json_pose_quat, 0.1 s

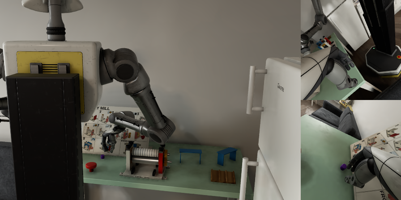R 588 -119 55, -2 3 -100, 58 82 1, 21, tips 16 32 134, 26 70 135, 7 70 135, -11 44 71. L 402 268 132, 0 0 -100, 34 94 0, 36, tips 14 -25 134, 26 -77 136, 6 -77 135, -11 -43 71. Base. Camera -1052 -299 707, 98 -3 -21, -3 -100 1
{"right": {"position": [0.588, -0.119, 0.055], "rotation": [0.012, -0.302, -0.953, -0.011], "gripper": 0.021, "thumb": [0.016, 0.032, 0.134], "index": [0.026, 0.070, 0.135], "middle": [0.007, 0.070, 0.135], "ring": [-0.011, 0.044, 0.071]}, "left": {"position": [0.402, 0.268, 0.132], "rotation": [0.002, -0.175, -0.985, 0.002], "gripper": 0.036, "thumb": [0.014, -0.025, 0.134], "index": [0.026, -0.077, 0.136], "middle": [0.006, -0.077, 0.135], "ring": [-0.011, -0.043, 0.071]}, "base": [0.000, 0.000, 0.000]}

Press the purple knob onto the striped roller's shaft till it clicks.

{"right": {"position": [0.592, -0.093, 0.055], "rotation": [0.003, -0.343, -0.939, -0.002], "gripper": 0.038, "thumb": [0.014, 0.023, 0.134], "index": [0.026, 0.079, 0.135], "middle": [0.007, 0.079, 0.135], "ring": [-0.011, 0.044, 0.072]}, "left": {"thumb": [0.015, -0.025, 0.134], "ring": [-0.011, -0.044, 0.070]}}
